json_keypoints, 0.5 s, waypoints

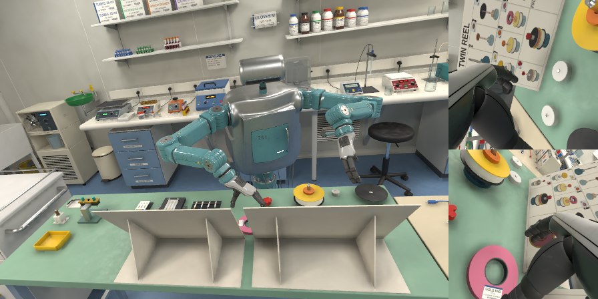R 553 -261 80, 5 -3 -100, 67 75 1, 96, tips 15 -17 121, 22 111 121, 4 111 123. L 603 149 153, 30 37 -88, -78 62 0, 96, tips 15 27 115, 21 -120 115, 4 -120 117. Base. Camera 1305 -445 715, -88 15 -44, 24 96 -14
{"right": {"points": [547.7, -258.1, 199.6, 514.8, -304.4, 79.0, 592.0, -217.8, 80.5], "thumb": [15.2, -17.5, 120.7], "index": [21.6, 110.8, 121.5], "middle": [4.1, 111.4, 122.9]}, "left": {"points": [567.4, 105.1, 258.7, 557.6, 185.4, 152.8, 648.2, 113.0, 153.0], "thumb": [15.5, 26.6, 114.7], "index": [21.4, -119.8, 115.2], "middle": [4.0, -120.1, 116.9]}, "base": [0.0, 0.0, 0.000]}

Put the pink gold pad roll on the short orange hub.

{"right": {"points": [547.4, -255.9, 135.5, 514.5, -302.0, 14.9, 591.7, -215.5, 16.5], "thumb": [15.2, -17.7, 120.6], "index": [21.5, 110.8, 121.7], "middle": [4.1, 111.7, 122.8]}, "left": {"thumb": [15.7, 26.1, 114.4], "index": [21.3, -119.7, 115.4], "middle": [4.0, -120.3, 116.9]}, "base": [0.2, 0.1, 0.000]}
